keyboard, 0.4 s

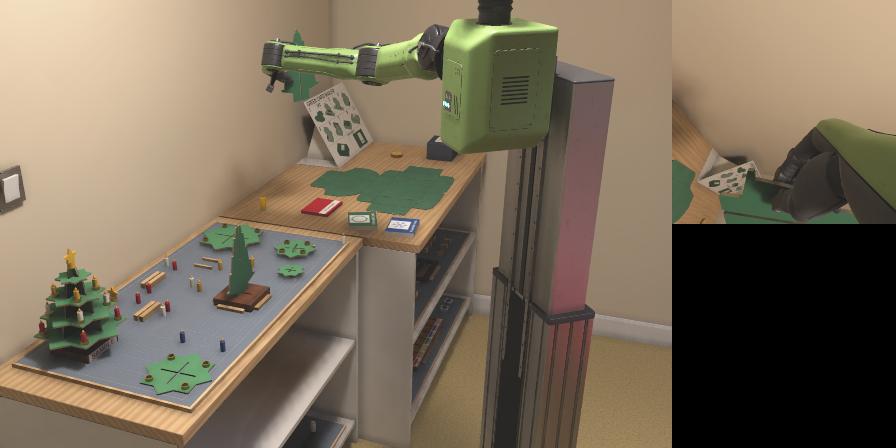R -146 445 2224, 54 51 67, -73 -12 68, 0, tips 14 42 124, 23 54 125, 6 55 125, -10 43 56. Base. Camera 949, 0 38 92, 100 1 0

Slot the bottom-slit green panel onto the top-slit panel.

> a40 f13 s26 i1 q11 l1
